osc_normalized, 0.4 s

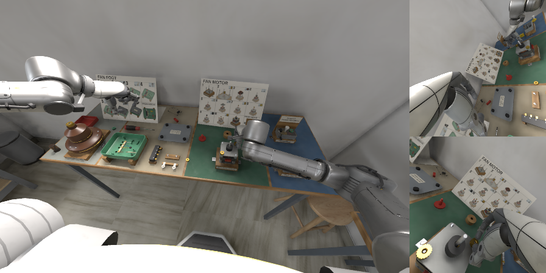R 590 -98 125, 1 1 -100, 99 11 1, 3, tips 17 36 123, 21 63 123, 7 49 68, -11 47 60. L 547 382 330, 27 8 -96, -71 69 -14, 21, tips 16 -25 122, 17 -77 124, 7 -47 80, -11 -44 71. Base. Head 7 49. Camera 132 11 681, 65 8 -75, 13 -99 0

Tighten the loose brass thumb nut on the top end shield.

[-0.003, -0.002, 0.005, -0.011, -0.001, -0.077, 1.00, 0.000, 0.006, -0.006, 0.000, 0.000, 0.000, 0.000, 0.000, 0.000, 0.000, 0.000, 0.000, -0.001, 0.001, 0.000, 0.000, 0.000, 0.000, 0.60, 0.000, 0.000, 0.000, 0.000, 0.000, 0.000, 0.000, 0.000, 0.000, 0.000, 0.000, 0.000, 0.000, 0.000, 0.000, 0.000, 0.000]
